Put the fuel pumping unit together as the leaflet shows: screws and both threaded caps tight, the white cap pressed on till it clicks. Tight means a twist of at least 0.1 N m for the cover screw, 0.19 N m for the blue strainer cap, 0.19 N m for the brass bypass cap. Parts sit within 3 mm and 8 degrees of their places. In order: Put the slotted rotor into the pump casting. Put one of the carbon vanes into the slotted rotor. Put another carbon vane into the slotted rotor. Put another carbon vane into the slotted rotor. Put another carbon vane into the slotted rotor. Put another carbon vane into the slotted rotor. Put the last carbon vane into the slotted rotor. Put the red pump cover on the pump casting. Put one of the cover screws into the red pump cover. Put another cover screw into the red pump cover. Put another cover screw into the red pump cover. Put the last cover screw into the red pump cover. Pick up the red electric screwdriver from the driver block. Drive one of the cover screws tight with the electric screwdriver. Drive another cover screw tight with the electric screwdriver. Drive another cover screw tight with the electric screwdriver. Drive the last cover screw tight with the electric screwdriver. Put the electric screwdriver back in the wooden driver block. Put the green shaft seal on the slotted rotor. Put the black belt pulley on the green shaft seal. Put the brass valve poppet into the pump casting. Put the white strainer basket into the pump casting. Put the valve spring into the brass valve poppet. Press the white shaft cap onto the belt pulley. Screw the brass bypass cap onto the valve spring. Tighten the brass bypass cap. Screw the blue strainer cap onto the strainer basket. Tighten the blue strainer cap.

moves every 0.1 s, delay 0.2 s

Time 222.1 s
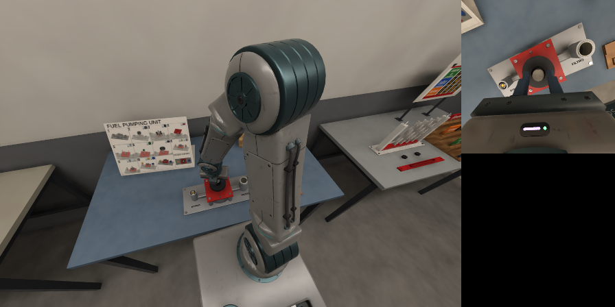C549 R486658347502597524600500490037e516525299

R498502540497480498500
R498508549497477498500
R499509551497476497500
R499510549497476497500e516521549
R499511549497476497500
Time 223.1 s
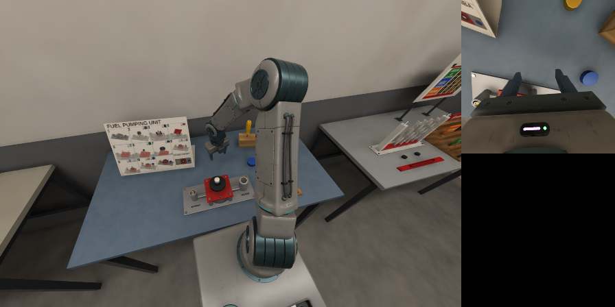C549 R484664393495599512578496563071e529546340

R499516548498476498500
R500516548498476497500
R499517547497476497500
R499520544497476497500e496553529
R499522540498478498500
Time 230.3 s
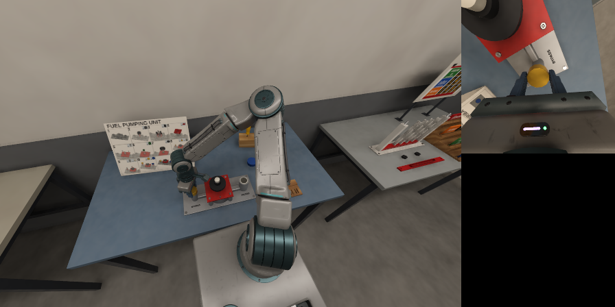C549 R456672339499600498483498401044e529567357

R500502500
R500503500e500505503
R500503500
hold
hold
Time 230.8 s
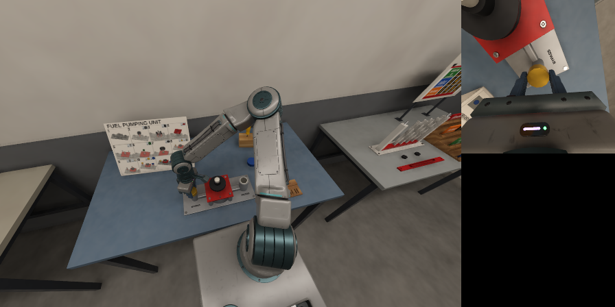C549 R456674339499600498483498401044e529569358

hold
R500502500
R500504500
R500503500
hold
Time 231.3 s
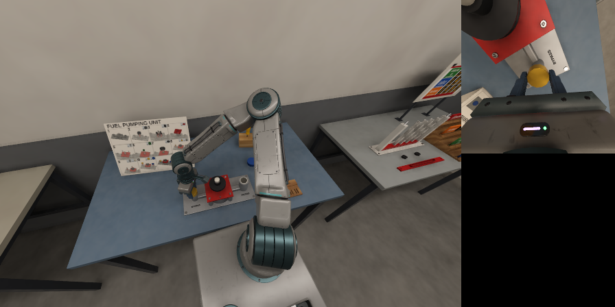C549 R456675339499600498483498401044e529569359

hold
R501501500500513500500
R501501500500527500500
R501501500500541500500
R501501500500551500500e492487492
R501501500500555499500
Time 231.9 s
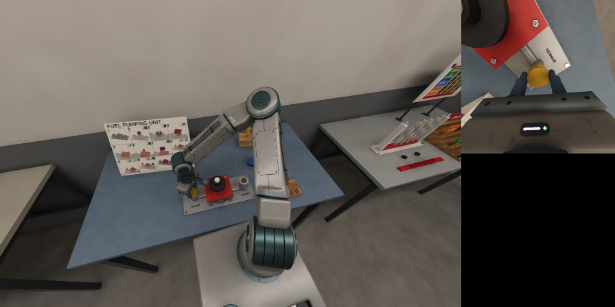C549 R456675339499600498458498409044e527566357

R501501500500555499500
R501501500500556500500
R501501500500556500500e489485487
R501501500500556500500
R501501500500556500500
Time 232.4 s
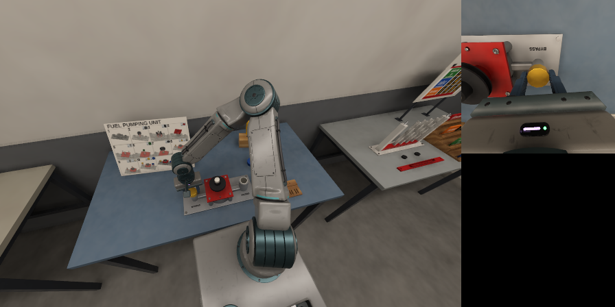C549 R456675339499600499401499490044e521558350

R500501500500556500500
R500501500500555500500
R500501500500555500500e486488486
R501501500500556500500
R501501500500556500500
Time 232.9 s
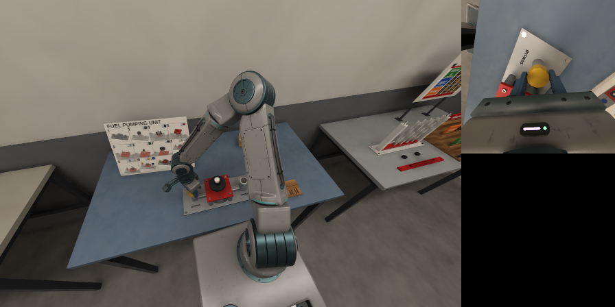C549 R455675339499600499441500581044e514549342

R501501500500556499500
R501501500499556499500
R501501500500556500500
R501501500500555500500
R501501500500555500500e488494487
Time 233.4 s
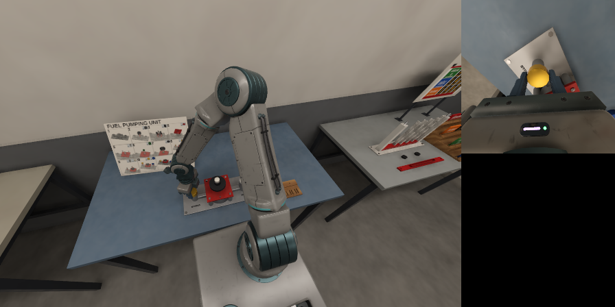C549 R456675339500600499541501591044e505543332

R501501500500556500500
R501501500499556500500
R501501500499555500500
R501501500500555500500
R501501500500556500500
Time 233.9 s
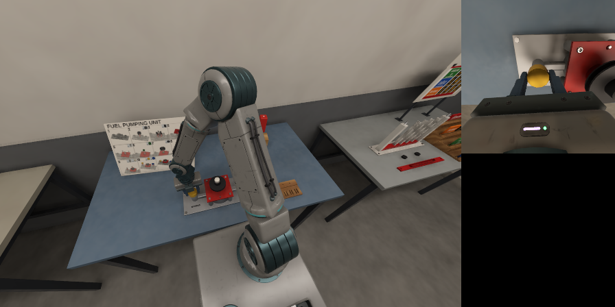C549 R456675339500600499599500510044e498540325

R501501500500556500500
R501501500500555500500
R501501500500555500500
R501501500500556499500e488499487
R501501500500554499500
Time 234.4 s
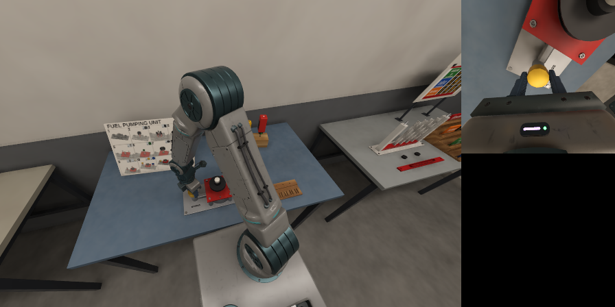C549 R456675340499600499559500419044e491538316

R501501500500545500500
R501501500500533500500
R501500500500518500500
R501500500500506499500
hold
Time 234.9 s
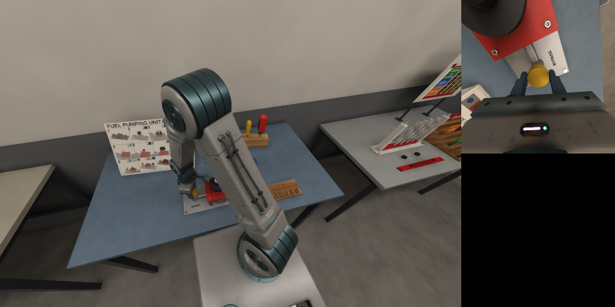C549 R456675340499600500482500402044e487538311

R501500500500500500500
hold
hold
R501501500500499500514
R501501500500499500510
R500500500500498500500
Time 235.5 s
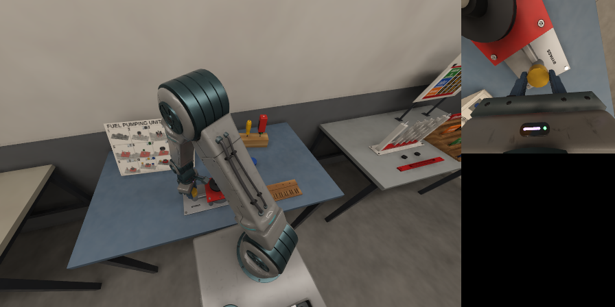C549 R456675340500600500479500402048e486538311

R500500500500487500500
R500500501500474500500
R500500501500460500500
R500500500500450500500e512501514
R500500500500446500500
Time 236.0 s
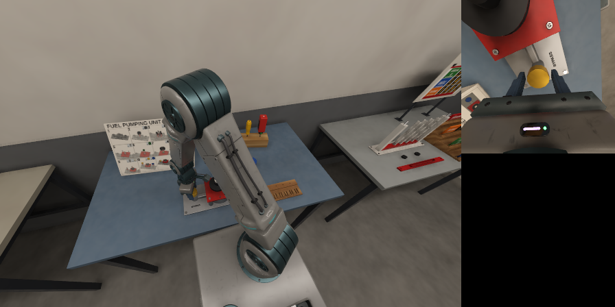C549 R456675340500600500507500400054e488538313

R500500500500445500500
R500500500500445500500
R500500500500445500500e514503516
R500500500500445500500
R500500500500445500500
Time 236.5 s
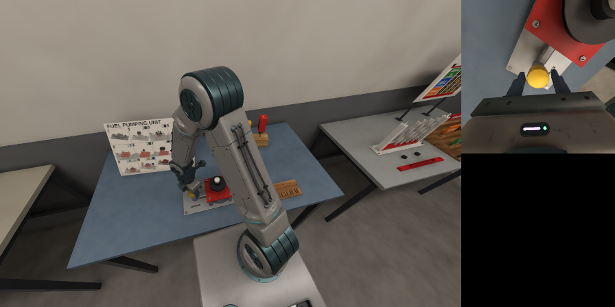C549 R456675340500600500589500454054e495539321

R499500499499445500500
R500500500499445500500
R500500501500445500500e516507517
R500500500500445500500
R500500499500445500500
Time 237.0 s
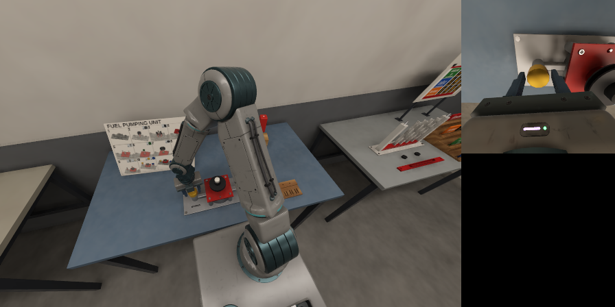C549 R456675339500600499585501553054e503542330

R500500500500445500500
R500500499500445500500e515510518
R500500500500445500500
R501500500500445500500
R500500500500445500500e516514517
